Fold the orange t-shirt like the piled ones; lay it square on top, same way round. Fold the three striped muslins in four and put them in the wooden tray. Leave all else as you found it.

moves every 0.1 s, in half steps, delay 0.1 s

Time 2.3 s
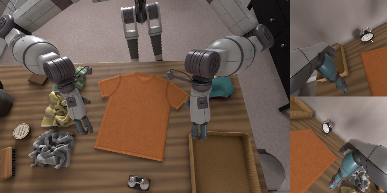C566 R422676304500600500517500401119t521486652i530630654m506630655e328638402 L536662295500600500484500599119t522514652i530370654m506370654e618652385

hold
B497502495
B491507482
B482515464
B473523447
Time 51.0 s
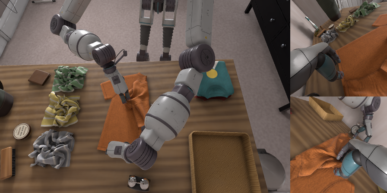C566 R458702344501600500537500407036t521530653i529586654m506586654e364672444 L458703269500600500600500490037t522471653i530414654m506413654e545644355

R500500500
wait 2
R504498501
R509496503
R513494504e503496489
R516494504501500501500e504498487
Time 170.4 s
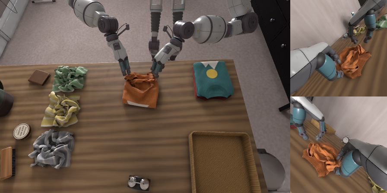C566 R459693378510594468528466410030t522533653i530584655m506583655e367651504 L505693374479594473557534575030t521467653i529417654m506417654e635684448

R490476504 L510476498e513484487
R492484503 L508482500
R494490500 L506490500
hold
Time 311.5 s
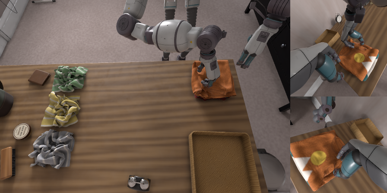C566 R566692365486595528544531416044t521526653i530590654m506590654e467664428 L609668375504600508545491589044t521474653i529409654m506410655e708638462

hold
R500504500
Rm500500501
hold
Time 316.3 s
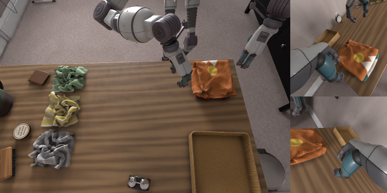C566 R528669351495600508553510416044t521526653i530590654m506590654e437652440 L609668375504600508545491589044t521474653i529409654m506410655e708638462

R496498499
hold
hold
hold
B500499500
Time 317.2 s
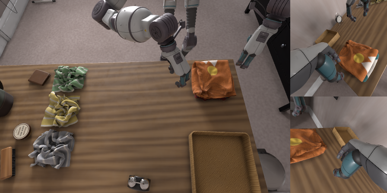C566 R526668351495600507554509416044t521526653i530590654m506590654e435652440 L608668374504600508545491589044t521474653i529409654m506410655e707638462

B506484499
B507480499
B508478499
B509475498
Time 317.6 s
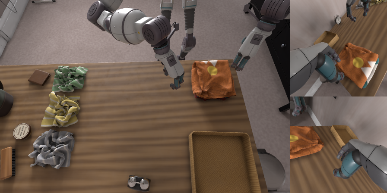C566 R519668348495600507554509416044t521526653i530590654m506590654e429652438 L600668371504600508546491588044t521474653i529409654m506410655e701638459

B510472498
B510470498
B511468499
B512465498
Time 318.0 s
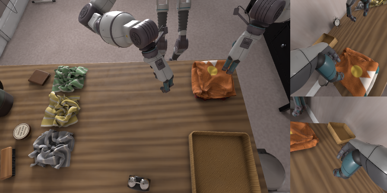C566 R507668344496600507553509416044t521526653i530590654m506590654e417652435 L588668367504600508546491588044t521474653i529409654m506410655e690638454

B513463498
B514462498
B514460498
B515459497
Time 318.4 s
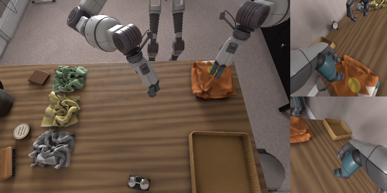C566 R491668338496600507553508415044t521526653i530590654m506590654e403652430 L573668361504600508547491588044t521474653i529409654m506410655e675638448

B515458497
B515458497
B515457498
B515457498
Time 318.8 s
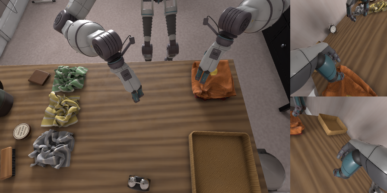C566 R473668332496600507552509415044t521526653i530590654m506590654e386652424 L555668354504600508547491588044t521474653i529409654m506410655e658638440

B515456498
B515457497
B515458497
B515459497
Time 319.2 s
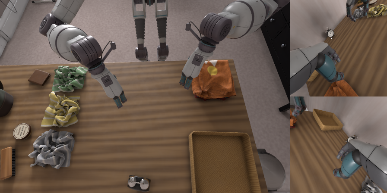C566 R454668326496600507552508415044t521526653i530590654m506590654e368652419 L537668348504600508548491587044t521474653i529409654m506410655e640638433

B514460498
B514461498
B513463498
B513465498
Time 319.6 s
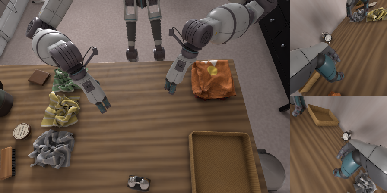C566 R437668320496600507551509414044t521526653i530590654m506590654e351652414 L520668341504600508548491587044t521474653i529409654m506410655e624638426

B512467498
B511469498
B510472498
B509475499
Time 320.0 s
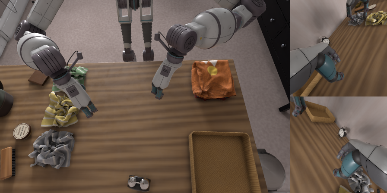C566 R423669316496600507551509414044t521526653i530590654m506590654e337652409 L506668336505600508549491587044t521474653i529409654m506410655e610638420

L501500501 B508477499
B507480499
B506483499
B504487499
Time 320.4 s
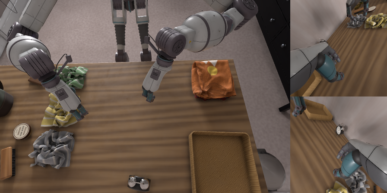C566 R414668313496600507550508414044t521526653i530590654m506590654e327652406 L497668333505600508549491587044t521474653i529409654m506410655e600638416

B503490499
B502493499
hold
hold
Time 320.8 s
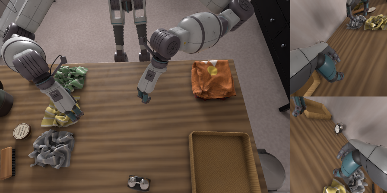C566 R410668312496600507550508414044t521526653i530590654m506590654e323652405 L492668332505600508549491586044t521474653i529409654m506410655e595638414

hold
R499500501i500501500 L489500503500502500500t500499500m500501500
R493502502499498499500t500504500i500497500m500496500 L473502507499504501500t500495500i500504500m500504500
R486504503499496499500t500505500i500494500m500495500 L453504511499506501500m500505500
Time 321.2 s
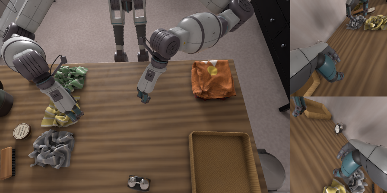C566 R410668312496600507550509414044t521526653i530591654m506590654e323652405 L492668332505600508550491586044t521474653i529409654m506410655e595638414

R480504503499494499500i500491500m500495500 L441504515499508501500t500495500i500504500m500505500
R480504503499494499500t500504500i500497500m500495500 L428502517499510501500t500496500i500504500m500505500
R480504503497494497500t500504500i500496500m500496500 L424504518496510501500t500496500i500504500
R480506503497492497500t500501500i500501500m500501500 L421506518496510501500t500501500i500501500m500501500
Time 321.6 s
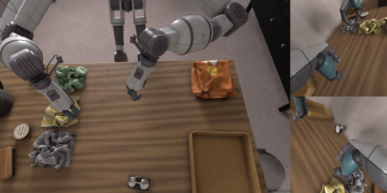C566 R406669312497600506553507416031t522532653i530583654m506583654e320652408 L479669335504600507555493583031t522468653i529415654m506418655e590642409

R477504503496492499500t500507498i500495499m500498499 L420506520497510503500t500494498i500504499m500502499e458518465
R477508503496492499500t500501500i500500501m500499500 L418504521497510503500t500499500i500501500m500501500e457514464
R480510503497494497500t500502500i500499500m500499500 L420504520497510503500t500498500i500501500m500501500
R482514502499494499500t501510498i500494498m500497499 L421506521497512503500t501492498i500505499m500503499
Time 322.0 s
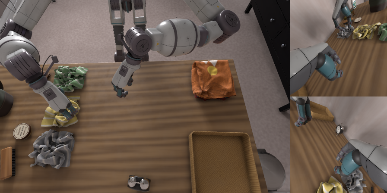C566 R402671313497600503558504419026t522536653i530581655m506582654e316652412 L463670339503600504561495579026t522465653i529418654m506419654e581645402

R484514499499494499500t500499500i500499500m500500501 L420506520497512503500t500500501i501500500m500499500
R487518499499494499500t500505499i500496500m500498500 L420506520497510503500t499503501i500499501
R489520497499494499500t499494502i500503502m500501501 L420508517497510503500i500498501m500498501
R487518499499494499500i500503501 L421510515497510503500
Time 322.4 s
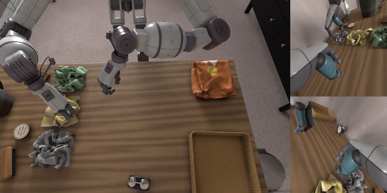C566 R399673313498600502561503421020t522539652i530578654m506581654e314653415 L449671343501600502566498575024t522464653i530419654m506419654e571650396

R484514499499492499500 L421512515499508501500e443514470
R482514499497492497500t500498500 L420516514499506501500
R482516499499494499500 L420518511499506501500
R487520499499494499500 L421524510499506501500
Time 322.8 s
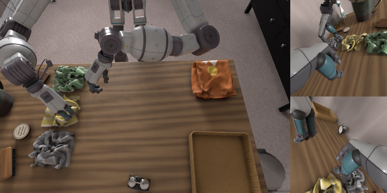C566 R396677312500600500565501424026t521535653i530581655m506581655e313653417 L431674346500600501570499571027t521466653i530418655m506418655e559653389

R494520497 L422524505499506501500
R499522496500496500500 L424526504
R499522496500496500500 L424528504499504501500e435514481
R497522494500496500500 L424530504
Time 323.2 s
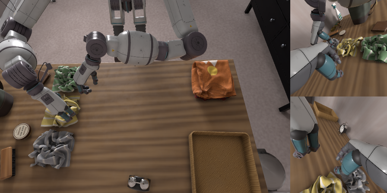C566 R395681312500600500568500426026t521534653i530581655m506581655e312654419 L415679347500600501573500569027t521466653i530418655m506418655e545657385

R497522494500496500500 L424530504499504501500
R499520496 L428528502
R499518496500498500500 L436524502500502500500
R499514496500498500500 L451520502500502500500
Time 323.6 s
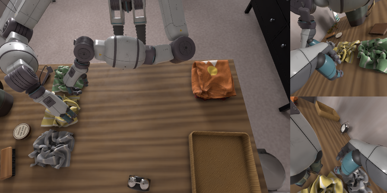C566 R394685311500600500569500428026t521534653i530581655m506581655e313656419 L400684348500600500574500567027t521466653i530419655m506418655e532660382

R499508496 L465514502
R499504499 L483508500
hold
hold
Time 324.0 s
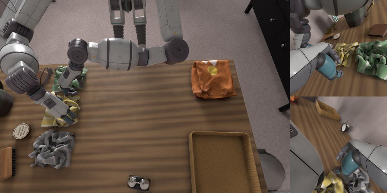C566 R394687310500600500570500429026t521534653i530581655m506581655e313656419 L394687348500600501575500567027t521466653i530419655m506418655e525662382

hold
R501500499500498500500 L494504500
R501498499500496500500 L489510497
R501498496500496500500 L482518496e486500497
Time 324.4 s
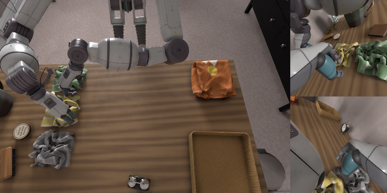C566 R394687310500600500571500429026t521534653i530581655m506581655e313656419 L394687348500600500575500567027t521466653i530419655m506418655e525662382

R501496496500494500500 L477522495
R501498496500492500500 L473526493497500500500
R501496496500492500500 L472530495
R500498494500492500500 L470530493
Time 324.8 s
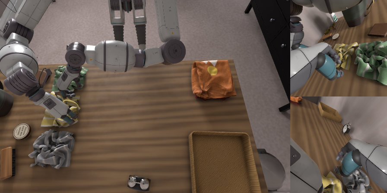C566 R394686309500600500574500432026t521534653i530581655m506581655e314656418 L389692347500600500575500566027t521466653i530419655m506418655e521663382

R501496493500492500500 L470530493
R503496494500492500500 L473532493
R503496494500492500500 L476536496
R503496494499492499500 L482538496
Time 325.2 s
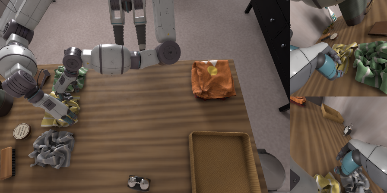C566 R395685308500600500577500437026t521534653i530581655m506581655e315656416 L383698346500600500575500567027t521466653i530419655m506418655e516666382

R501496493499492499500 L484540496
R500496494500494500500 L491538494
R500496494500494500500 L494534497e499508504
R501498496 L497528497
